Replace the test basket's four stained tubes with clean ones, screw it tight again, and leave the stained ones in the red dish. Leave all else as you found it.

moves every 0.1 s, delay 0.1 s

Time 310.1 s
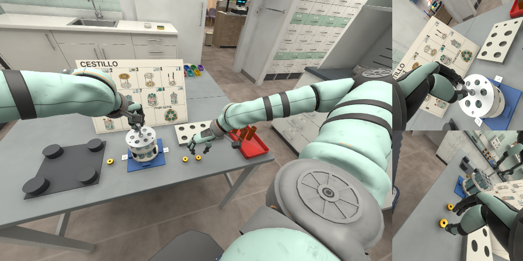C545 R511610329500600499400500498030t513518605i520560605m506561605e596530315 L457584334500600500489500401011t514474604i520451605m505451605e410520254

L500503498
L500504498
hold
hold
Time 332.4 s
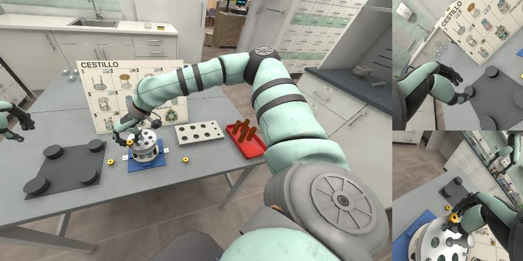C545 R451596326500600500404500472022t512522605i520556605m505557605e542531337 L393575313500600500528500404028t513481605i520441606m505440606e385515218

hold
hold
hold
hold
R500498499
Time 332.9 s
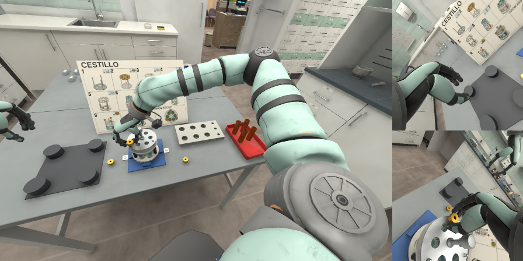C545 R451596326500600500404500472022t512522605i520556605m505557605e542531338 L393575313500600500528500404028t513481605i520441606m505440606e385515218

hold
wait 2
Rt500505500i500495500m501495500
hold
R501499499500501500500t500501500i500499500m501500500
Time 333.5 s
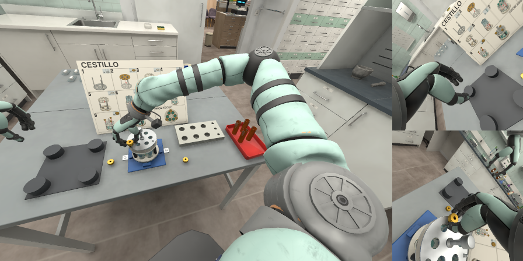C545 R450596326500600500404500472018t512523605i520554606m505554605e542531338 L393575313500600500528500404028t513481605i520441606m505440606e385515219

R501499499500504500500t501504498i499499499m500500499
R501499499500518500500t501509497i499497498m499498498
R501499499501533500500t501511497i499496498m499496498e490466489
R501498497500539500500i499495499
